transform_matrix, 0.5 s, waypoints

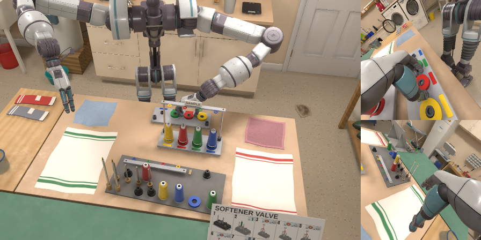R 522 -447 337, 0 0 -100, 96 26 0, 119, tips 21 -14 152, 30 130 154, 6 130 155. L 364 166 39, -2 1 -100, 28 96 1, 62, tips 22 -15 153, 34 -99 155, 9 -97 154. Base. Camera 1786 -71 1372, -71 9 -69, 12 99 1
right matrix: -0.263 0.965 0.002 0.522 0.965 0.263 0.004 -0.447 0.003 0.003 -1.000 0.337; gripper: 0.119; thumb: 0.021 -0.014 0.152; index: 0.030 0.130 0.154; middle: 0.006 0.130 0.155
left matrix: -0.961 0.277 -0.016 0.364 0.276 0.961 0.012 0.166 0.018 0.008 -1.000 0.039; gripper: 0.062; thumb: 0.022 -0.015 0.153; index: 0.034 -0.099 0.155; middle: 0.009 -0.097 0.154
base: 0.000 0.000 0.000

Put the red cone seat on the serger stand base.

right matrix: -0.263 0.965 0.002 0.522 0.965 0.263 0.004 -0.447 0.004 0.003 -1.000 0.337
left matrix: -0.962 0.271 -0.018 0.363 0.271 0.962 0.017 0.164 0.022 0.011 -1.000 0.075; gripper: 0.068; thumb: 0.021 -0.015 0.153; middle: 0.009 -0.106 0.155
